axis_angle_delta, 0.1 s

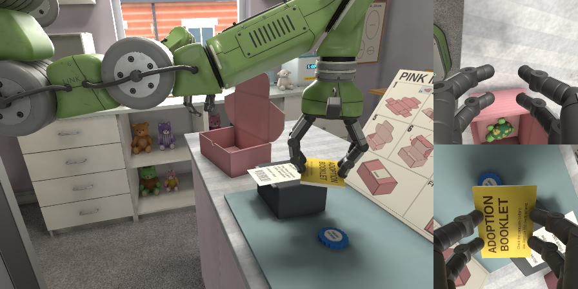R 521 -359 996, -2 3 -100, -72 69 3, 50, tips 19 -32 147, 18 34 147, -18 34 147, -18 -35 147. L 539 238 975, 20 -9 -98, 98 0 20, 26, tips 19 21 147, 18 -21 147, -18 -21 147, -18 21 147. Base. Camera 167 -678 1208, 39 85 -35, 90 -44 -5

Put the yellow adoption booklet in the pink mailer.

right position: 0.6 6.9 0.2; rotation: 0.09 0.05 -0.99 14.6; gripper: 3.6; thumb: 0.0 1.3 -0.3; index: 0.0 -2.0 -0.4; middle: 0.0 -2.0 -0.4; ring: 0.0 1.9 -0.4
left position: 0.0 0.0 0.0; rotation: -0.82 -0.56 -0.08 0.1; thumb: 0.0 0.0 0.0; index: 0.0 0.0 0.0; middle: 0.0 0.0 0.1; ring: 0.0 0.0 0.0
base: 0.0 0.0 0.0
